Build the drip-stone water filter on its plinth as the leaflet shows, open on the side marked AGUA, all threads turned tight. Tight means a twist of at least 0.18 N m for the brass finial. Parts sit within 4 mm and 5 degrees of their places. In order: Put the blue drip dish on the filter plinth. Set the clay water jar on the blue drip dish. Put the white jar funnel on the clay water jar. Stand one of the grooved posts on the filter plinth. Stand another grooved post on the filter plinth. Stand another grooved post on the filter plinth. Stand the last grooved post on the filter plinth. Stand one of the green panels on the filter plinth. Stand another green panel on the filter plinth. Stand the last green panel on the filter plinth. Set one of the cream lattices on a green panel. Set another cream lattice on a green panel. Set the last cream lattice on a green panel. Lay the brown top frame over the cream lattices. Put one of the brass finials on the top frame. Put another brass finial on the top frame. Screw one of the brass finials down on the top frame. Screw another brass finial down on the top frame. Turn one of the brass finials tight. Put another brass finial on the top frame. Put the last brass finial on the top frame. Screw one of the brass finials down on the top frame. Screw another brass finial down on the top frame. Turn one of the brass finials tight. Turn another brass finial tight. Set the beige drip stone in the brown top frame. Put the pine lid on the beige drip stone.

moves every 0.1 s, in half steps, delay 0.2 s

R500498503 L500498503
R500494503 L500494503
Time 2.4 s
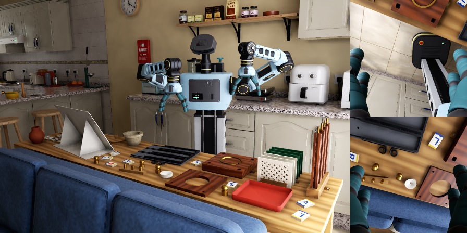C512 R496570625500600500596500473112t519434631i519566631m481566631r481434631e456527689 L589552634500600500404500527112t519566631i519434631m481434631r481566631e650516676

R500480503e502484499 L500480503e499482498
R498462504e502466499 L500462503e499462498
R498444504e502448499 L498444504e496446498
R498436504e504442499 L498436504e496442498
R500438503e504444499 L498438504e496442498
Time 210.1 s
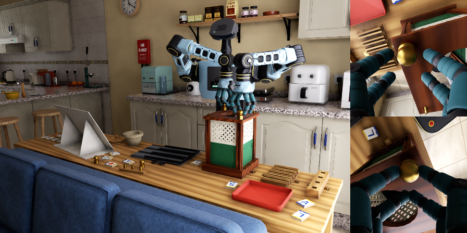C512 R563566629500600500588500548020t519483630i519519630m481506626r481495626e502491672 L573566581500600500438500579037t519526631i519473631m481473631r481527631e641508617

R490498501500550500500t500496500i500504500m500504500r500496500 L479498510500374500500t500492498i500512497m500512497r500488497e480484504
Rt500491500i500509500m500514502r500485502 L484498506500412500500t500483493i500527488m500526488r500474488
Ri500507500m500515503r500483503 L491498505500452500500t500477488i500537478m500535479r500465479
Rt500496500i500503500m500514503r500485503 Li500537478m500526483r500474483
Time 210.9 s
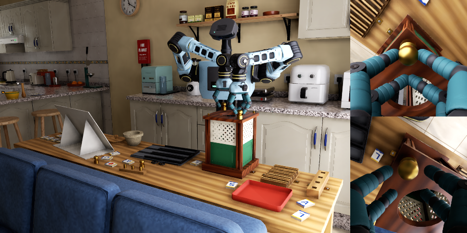C512 R560566628500600501599500490039t519472631i519528631m481525630r481475630e504487675 L569566583500600501401500489019t519517629i519482630m481495625r481505625e637504618

hold
L498494504
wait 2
R500498503500490500500 L503494503498526501500
R503496503500478500500 L508496503498558501500
R507496505500454500500 L514498501498596501500
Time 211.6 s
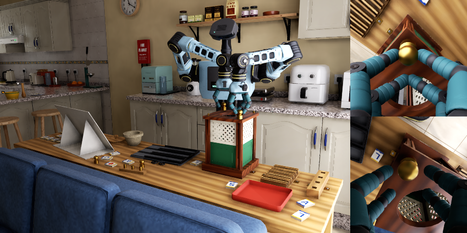C512 R560566629500600501599500490039t519472631i519528631m481527631r481473631e504487675 L569566583500600501401500490019t519517629i519482630m481495625r481505625e637504618

R511498504500430500500 L519498497500622500500e515516495
R515500508499400498500 L518498493500638500500e512516495
R518500511499376498500 L516498488500646500500e509518495
R516500515499362498500 L514498485498648501500e506518495
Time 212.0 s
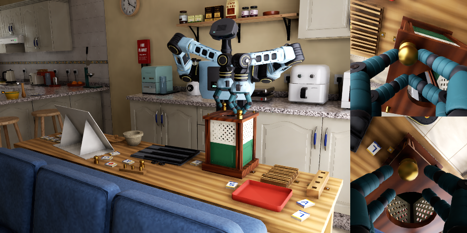C512 R562566629500600501598500519039t519472631i519527631m481527631r481473631e504488674 L572566582500600500410500543019t519517629i519482630m481495625r481505625e639506617

R516498518500358500500 L510496484498650501500e500518494
R513498521500356500500 L506496482500648500500e495518494
R508498525500356500500 L501496480500648500500e487518491
R502500527500354500500 L494496481500648500500e485518492
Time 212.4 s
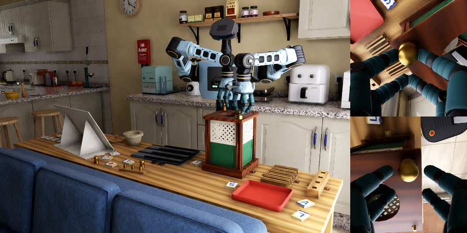C512 R565566631500600500556500583039t519472631i519527631m481527631r481473631e501494670 L574566579500600500473500596019t519517629i519482630m481495625r481505625e641509617

R497500527499354498500 L490496482500650500500e479516491
R494500526499354498500 L484496485500650500500e475514493
R488498523499356498500 L481496487500650500500e474514494
R484498522500356500500 L479498491498648501500e472512492
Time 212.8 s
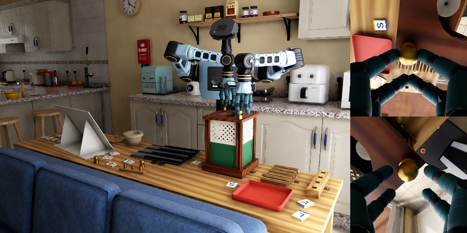C512 R565566634500600500475500597039t519472631i519527631m481527631r481473631e498499668 L573566575500600501556499583019t519517629i519482630m481495625r481505625e639512615

R482500519500356500500 L476498497498648501500e474512494
R481500514500354500500 L476496502500648500500e475510495
R477500510500354500500 L476496505500648500500e475510495
R476500505500354500500 L478496511500648500500e480510496
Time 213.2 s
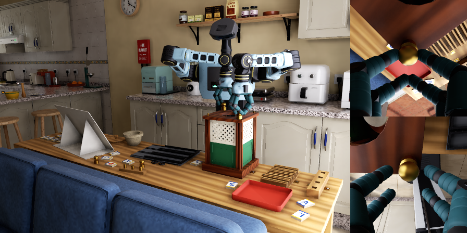C512 R563566637500600500417500556039t519472631i519527631m481527631r481473631e493504668 L570566573500600500597500522019t519517629i519482630m481495625r481505625e635513614

R474500501500356500500 L479496515500648500500e485510497
R478498496500356500500 L483496520500648500500e490508498
R481498490500356500500 L486496523500650500500e493508498
R484500487500354500500 L491496526500650500500e497508497
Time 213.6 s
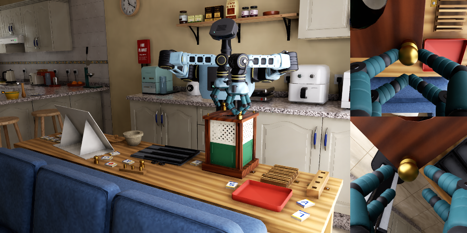C512 R559566638500600500406500465039t519472631i519527631m481527631r481473631e489509667 L566566574500600500574500433019t519517629i519482630m481495625r481505625e632515614

R487500485500354500500 L495498528500648500500e504508499
R491500484500354500500 L501498528500648500500e506508498
R496498480500354500500t500504499i500496500m500496500r500504500 L505498527500646500500t500481492i500531483m500518489r500482489e513508500
R501498480500354500500t500507498i500492498m500492498r500508498 L510496523500640500500t500494498i500511496m500506497r500494497e513506500
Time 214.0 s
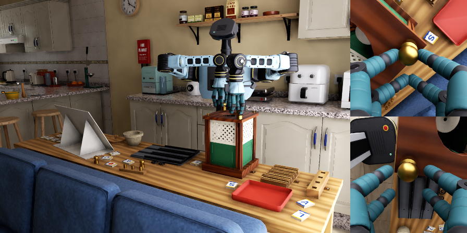C512 R556566635500600501464501407039t519472631i519527631m481527631r481473631e487514667 L565566578500600500497500400019t519517629i519482630m481495625r481505625e633516613

R504500480500356500500t500505500i500496500m500496500r500504500 L511496519500624500500t500501500i500499500m500499500r500501500
R508500482499364498500t500506500i500494500m500495500r500505500 L509498513500586500500t500503500i500497500m500497500r500503500
R511500488499378498500t500508498i500487497m500487497r500513497 Lt500504500i500496500m500496500r500504500
R508500493497416500500t500519493i500472488m500471488r500529488 Lt500508501i500493500m500486503r500514503
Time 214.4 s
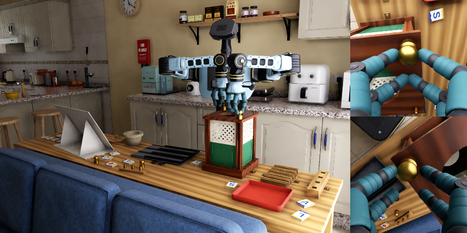C512 R557566631500600501546501411028t519478631i519522630m481522630r481478630e488518665 L566566581500600500427500431023t519519630i519480630m481493626r481507626e636517613

R504498499498454501500t500526487i500462478m500463478r500537478 Li500493500m500484504r500516504
R501498502i500463478m500473483r500527483 Lt499504501i500496500m500486504r500514504
R500498503500496500500t500526487i500461476m500476484r500524484 Lm500491503r500509503
Ri500462477m500477485r500523485 Lr500505502
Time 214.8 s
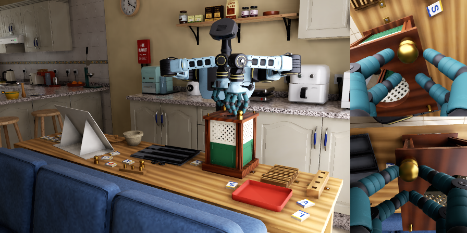C512 R558566630500600500580500440020t519482630i519518630m481505625r481495625e490520664 L567566582499600500419500441036t519526630i519474631m481483628r481517628e636518613

Lm500497501r500503501
Lm500498500
hold
Rt500525488i500463478m500478485r500522485 L500500503r500501500
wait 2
R497498505500526500500 L498498501500492500500
R492498509500558500500e494488505 L497498500500478500500
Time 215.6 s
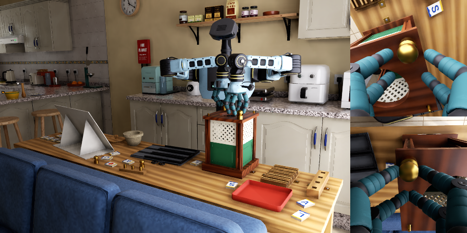C512 R558566630500600500581500441020t519483630i519518630m481505626r481495626e490520664 L567566582500600500420500440039t518527631i519472631m481473631r481527631e636518613

R489498515500596500500 L495498497500454500500
R489498520500622500500t500524489i500463479m500478486r500521486 L490498495499430498500
R490498525500638500500 L489498491499402498500e482494500
R494498526500646500500 L491498487500380500500e479490500
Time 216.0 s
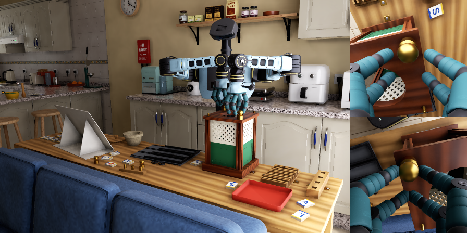C512 R557566630500600500563500422020t519483630i519518630m481505626r481495626e489518664 L566566581499600500427500432039t518527631i519472631m481473631r481527631e636518613

R499498527500648500500 L496498483500366500500e482490500
R505498524500650500500 L497498481500360500500e486494502
R510500523500648500500 L503498482500358500500e487496500
R515500521502648499500 L507498481500358500500e490496501
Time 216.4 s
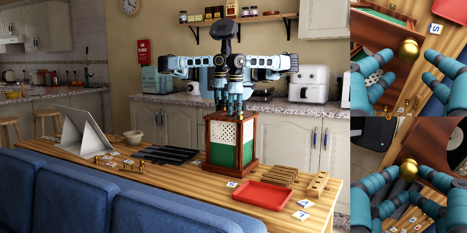C512 R556566634500600500486500401020t519482630i519518630m481505626r481495626e487515666 L565566579500600500481500402039t518527631i519472631m481473631r481527631e633517613

R519500518499648498500i500464479m500479486 L511498482500360500500e496494501
R520498514500650500500m500479487r500521487 L514498485499360498500e498494501
R522498507500650500500 L518498490499360498500e504494502
R522498504500650500500t500523490 L520498493500358500500e510494502
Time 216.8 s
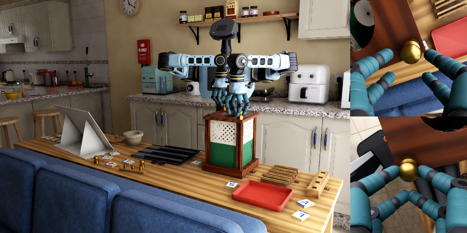C512 R558566637500600500422500437019t519482630i519518630m481505626r481495626e488511667 L566566576500600500551500414039t518527631i519472631m481473631r481527631e632516613

R523498499499648498500 L521500497500358500500e513494502
R522500494499648498500 L523498502500358500500e515492503
R519500489499648498500 L522498507500358500500e518494503
R514498485500648500500i500465480m500480487r500520487e530466504 L520498511500358500500e520490504
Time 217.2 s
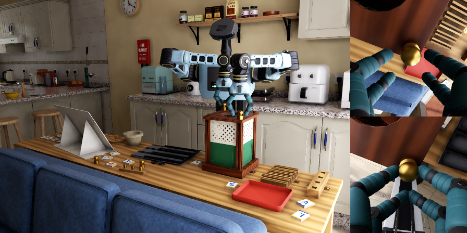C512 R562566638500600500404500529020t519482630i519518630m481505626r481495626e492506667 L569566573500600500599500488039t518527631i519472631m481473631r481527631e634514614

R511498482500648500500e529466506 L519500516500358500500e518490506
R507498481500650500500 L514498519500360500500e519488507
R501500480500650500500 L511498522500360500500e515490505
R496500480498648501500 L508498525500358500500e512488505
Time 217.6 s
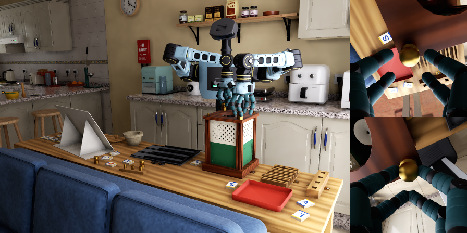C512 R565566635500600500459500591020t519482630i519518630m481505626r481495626e496501668 L573566574500600500576500565039t518527631i519472631m481473631r481527631e638513615

R491498481498648501500t500522491i500466481m500481488r500519488 L502498524500358500500e510490505
R486498483498648501500 L498498525500358500500t500496500i500504500m500504500r500496500e504486505
R483498486499648498500 L494498524500358500500t500494499i500509499m500510498r500490498e498486504
R478500490499646498500t500517493i500473487m500485491r500515491 L490498525500360500500t500496500i500503500m500504500r500496500e493484504
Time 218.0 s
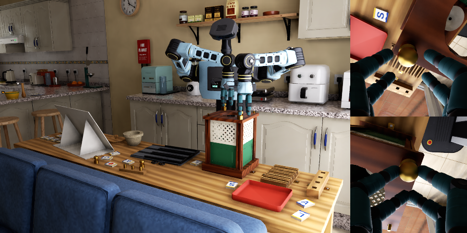C512 R565566632499600500533500594020t519482630i519518630m481505626r481495626e501495669 L574566577500600500515500599039t518527631i519472631m481473631r481527631e641510616

R478498496500640500500t500506498i500490497m500495498r500505498 L486498520500366500500t500492500i500508500m500507500r500493500e491484505
R479498497500624500500t500499500i500501500m500501500r500499500 L484498519501378502500t500492498i500512497m500512497r500488497e487484503
R486500499498586501500t500497500i500503500m500503500r500497500 L489498512500416500500t500483493i500527488m500527488r500473488
R491500502t500495500i500504500m500504500r500496500 L494498508500456500500t500476488i500537478m500535478r500465478
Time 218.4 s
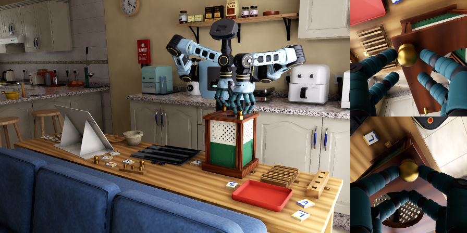C512 R562566629500600500593500537020t519482630i519518630m481505626r481495626e502490673 L573566581500600500438500579028t518522630i519478630m481479630r481521630e641508617

R497500503500516500500t500491500i500509500m500515502r500485502 L497496505500484500500m500526483r500474483
R498498504i500506500m500516503r500484503 Lt500475487i500538477m500524484r500476484
Rt500497500m500514503r500486503 Lt500475488m500524485
Ri500501500m500509502r500491502 Li500538477
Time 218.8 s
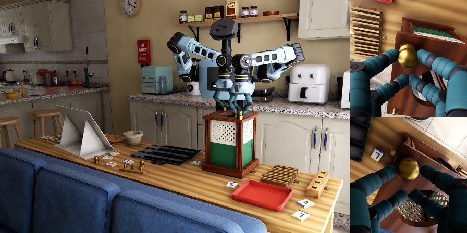C512 R560567628500600500600500490032t519476630i519524631m481512627r481488627e504487674 L572567582500600500409500542019t518517629i519482630m481495625r481505625e640506617

Rt500501501
Rt500500501m500503501r500497501
R498498507 L500492506
Lt501476489i500537479m500522485r500477485
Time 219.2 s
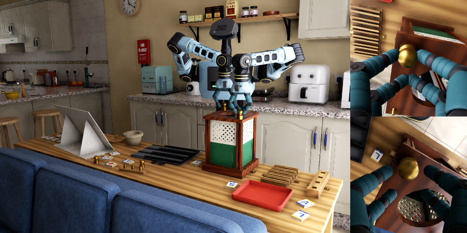C512 R560566628500600501599500490039t519473631i519527631m481526630r481474630e504487674 L571567582500600501409500542019t518517629i519482630m481495626r481505626e640506617

hold
hold
Lt500477489i500536479m500521486r500478486
Lt499478490i500535480m500520487r500479487
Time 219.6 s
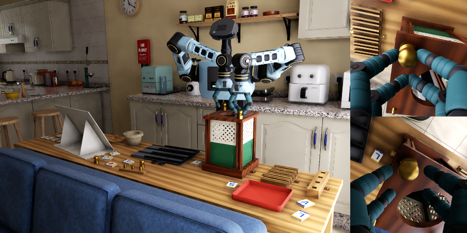C512 R560566629500600501599500490039t519472631i519527631m481527631r481473631e503487675 L572566582500600501409500542019t519517630i519482630m481495626r481505626e640506617

Li500535481
R500498503500494500500 L500496503500514500500t500476488i500538477m500523484r500476484
R503498503500486500500 L504498499500540500500
R505498503500466500500 L507498496498572501500i500539476r500476483
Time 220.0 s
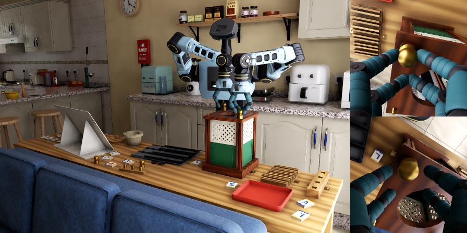C512 R560566629500600501599500490039t519472631i519527631m481527631r481473631e503487675 L572566582500600501409500542019t518517630i519482630m481495626r481505626e640506617

R508498503498444501500 L512498492498600501500m500524483
R512498505500416500500 L512498490498616501500e505514496
R516498510500390500500 L509498487500624500500e499512496
R516500513499372498500 L505498485500628500500e492512494
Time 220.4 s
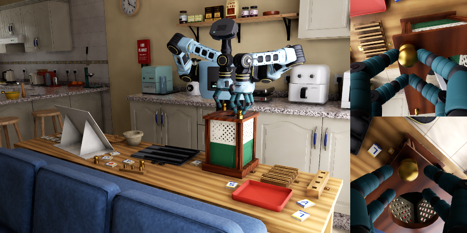C512 R561566629500600501600500506039t519472631i519527631m481527631r481473631e503488674 L573566581500600500428500570019t519517630i519482630m481495626r481505626e641508617

R514500517499362498500 L501496483500628500500e488514492
R514500519499358498500 L498496483500622500500e489514494
R510500523500358500500 L495496485500612500500e486514493
R507498523500358500500 L495496488498596501500e488510495
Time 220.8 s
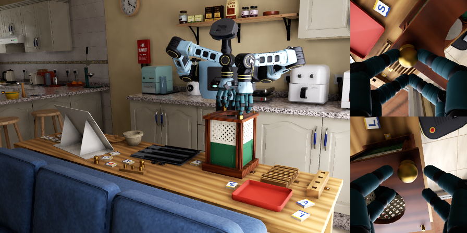C512 R564566630500600500573500568039t519472631i519527631m481527631r481473631e501493671 L574566578500600501493499600019t519517630i519482630m481495626r481505626e641510616

R501498526500358500500 L495496494498578501500
R497498527500358500500 L493496495498564501500
R493500525500358500500 L493496495500558500500
R488500523500358500500 L493496495500554500500
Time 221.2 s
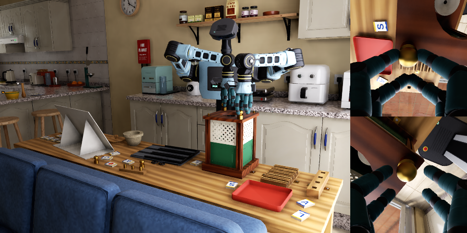C512 R565566634500600500489500599039t519472631i519527631m481527631r481473631e498498668 L573566575500600500553500585019t519517630i519482630m481495626r481505626e639512615

R486500520500358500500 L493496498500554500500
R480498517500358500500e473528499 L493496498500552500500
R478500514500358500500e472528501 L492496499500552500500
R477500510500360500500e474528501 L492496499500552500500
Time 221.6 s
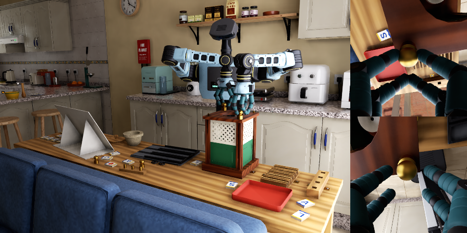C512 R563566637500600500419500559039t519472631i519527631m481527631r481473631e494504667 L572566574500600500578500563019t519517630i519482630m481495626r481505626e638513615

R477500504500360500500e476530500 L492496499500554500500
R477500498500358500500 L492496499500554500500
R478498493500358500500 L490496501500554500500
R481498490500358500500 L490496501500554500500e486500499
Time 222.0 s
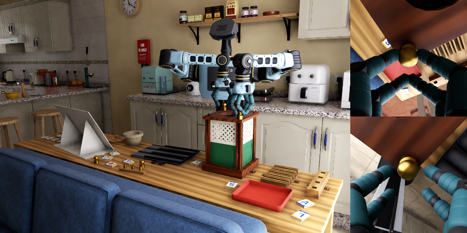C512 R560566638500600500402500482039t519472631i519527631m481527631r481473631e489508667 L571566574501600500593499537019t519517630i519482630m481495626r481505626e636514614

R483500486500358500500 L491496502498552501500i501538476e489498499
R487500485500358500500t500503499i500497499m500496499r500504499 L491496502498552501500i501538476
R490500482500358500500t500511497i500485496m500485496r500515496 L490496504500552500500i501539476
R496498483500362500500t500504499i500495499m500495499r500505499 L490496504500554500500i502539476
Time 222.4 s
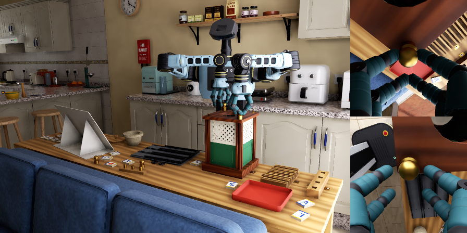C512 R557566636500600500447500415039t519472631i519527631m481527631r481473631e487513667 L570566573501600500600500506019t519517630i519482630m481495626r481505626e635514614

R500500482500368500500t500510497i500485496m500485495r500515495e512514490 L490496504500554500500i502539476
R502500487500394500500t500497502i500504502m500505502r500495502 L491496505501554502500t499475488i502538476
R502500493500436500500i500505503 L490496506500554500500i502538476
Rt500495502i500506503 L490496506500554500500i502538476
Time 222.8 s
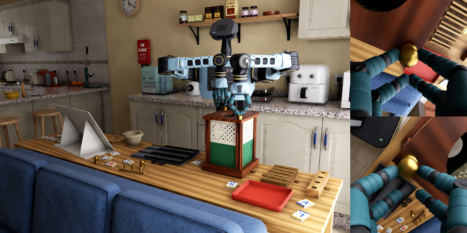C512 R556566632500600501522501403022t519481629i519519629m481515628r481485628e487517666 L568566573500600500597499476019t519517630i519482630m481495626r481505626e634515614

Rt500498500i500503501 L490496506500554500500i502538476
Ri500501500 L491496508500552500500i502538476e492500499
Ri500499499 L492496509500552500500i502538476e492498499
Rt500501500 L491496511500554500500i502538476e492498499
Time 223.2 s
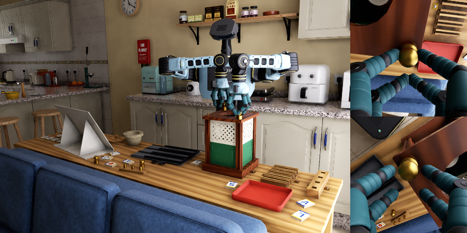C512 R556566632500600501541501409033t519476631i519524632m481523631r481477631e488518665 L567566574500600500585500447019t519517630i519482630m481495626r481505626e633516613

L491496511500554500500i502538476e492502499
L492496509500548500500i502538475e490502498
L494496508500536500500i502538475
L494496508500526500500i502538475
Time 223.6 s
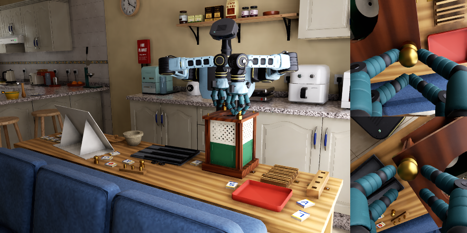C512 R556566632500600501541501409031t519477631i519523631m481523631r481477631e488518665 L566566575500600499565500424019t519517630i519482630m481495626r481505626e632515613

L498498504500500500500i502538475
Li502538475
Li502538475
Li503538475
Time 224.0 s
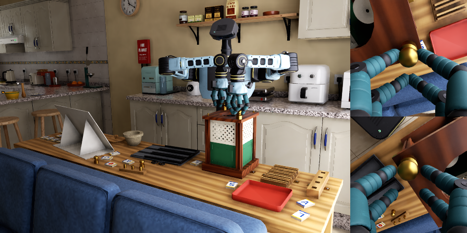C512 R556566631500600501541501409031t519477631i519523631m481523631r481477631e488518665 L566566575500600499556500417019t519517630i519482630m481495626r481505626e632516613

Li503538475
Rt500501500i500499500m500499500r500501500 Li503538475
Rt500505500i500496500m500495500r500504500 L497498505500504500500i503538475
L495498504502512499500i503538475
R498498501497500500500t500505500i500496500m500495500r500504500 L494498505502520499500i503538475
Rt499500500i500496500m500496500r500504500 L494498508502524499500t499476488i503538475
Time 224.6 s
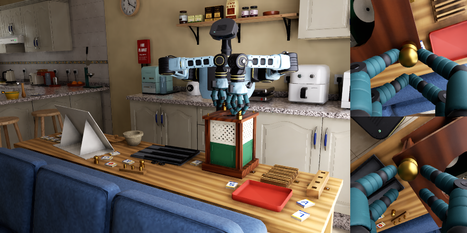C512 R556566632500600501541501409028t519478631i519522631m481522631r481478631e488518665 L566566575500600499558500418019t519517630i519482630m481495626r481505626e632516613

Rt500499500i500501500m500496500r500504500 L495498507500520500500i503538475
Rt500502500i500498500m500499500r500501500 Li503538475
Rt500514495i500482493m500484493r500516493 L497498505500506500500i503538475
Rt500523490i500468484m500471484r500529484 Li503538475
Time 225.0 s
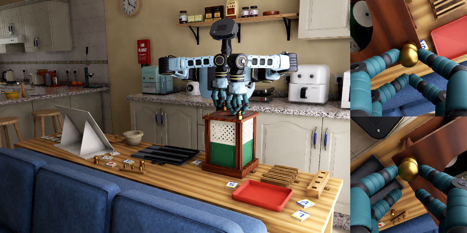C512 R556566631500600500541500409024t518480631i519520631m481516631r481483631e488518665 L566566575500600500548500412018t519517630i519482630m481495626r481505626e632516613

Rt500525487i500463478m500469480r500531480 Li503538475
R498498504t500522489i500466481m500480487r500520488 Li503538475
R498498507500506500500t500524488i500463479m500478486r500522486 L497498505500500500500t499482492i502529485m500517489r500482489
R498498510500530500500t500526487i500461476m500475483r500524484 L498498504500492500500t500495498i501509497m500505497r500495497
